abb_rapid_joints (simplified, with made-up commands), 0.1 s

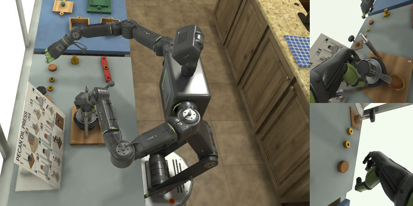R joints 75 52 -82 56 108 -33 -84, 685 -424 85, 55 -31 -78, 50 87 0, 33, tips 15 14 109, 15 80 110, 6 44 74, -10 41 66, -21 39 59. L joints 86 30 -84 107 66 -66 42, 475 -4 155, -4 -1 -100, -77 64 2, 27, tips 16 -18 107, 16 -76 108, 6 -45 62, -10 -43 56, -22 -42 51. Torso joints 448. Base. Camera 441 1003 1447, -18 -62 -77, -98 11 15
T_ROB_R: MoveAbsJ [74.6,52.2,-81.9,56.5,108.1,-32.7,-83.7], v10, fine, tool0;
T_ROB_R: g_MoveTo 32.8;
T_ROB_R: Set_thumb [15.0,13.8,109.0];
T_ROB_R: Set_index [15.3,79.7,110.0];
T_ROB_R: Set_middle [6.4,43.7,74.1];
T_ROB_R: Set_ring [-9.7,40.6,65.8];
T_ROB_R: Set_little [-21.0,39.2,59.5];
T_ROB_L: MoveAbsJ [85.8,29.6,-83.6,107.4,66.0,-66.1,41.9], v10, fine, tool0;
T_ROB_L: g_MoveTo 27.4;
T_ROB_L: Set_thumb [16.2,-18.4,107.0];
T_ROB_L: Set_index [16.4,-76.4,107.9];
T_ROB_L: Set_middle [6.0,-45.3,62.5];
T_ROB_L: Set_ring [-9.9,-43.3,55.7];
T_ROB_L: Set_little [-21.8,-41.8,51.0];
Set_torso [448.1];
Set_base [0.0,0.0,0.0];

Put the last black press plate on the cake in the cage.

T_ROB_R: g_MoveTo 32.9;
T_ROB_R: Set_thumb [15.0,13.7,108.9];
T_ROB_R: Set_index [14.9,79.8,110.0];
T_ROB_R: Set_middle [6.4,43.7,73.4];
T_ROB_R: Set_ring [-9.7,40.6,65.9];
T_ROB_R: Set_little [-20.6,38.5,58.6];
T_ROB_L: g_MoveTo 34.0;
T_ROB_L: Set_thumb [15.1,-13.7,109.2];
T_ROB_L: Set_index [15.4,-80.8,110.4];
T_ROB_L: Set_middle [6.1,-44.8,64.4];
T_ROB_L: Set_ring [-9.9,-42.9,56.6];
T_ROB_L: Set_little [-21.4,-41.8,51.0];
Set_base [-0.1,-0.1,0.0];
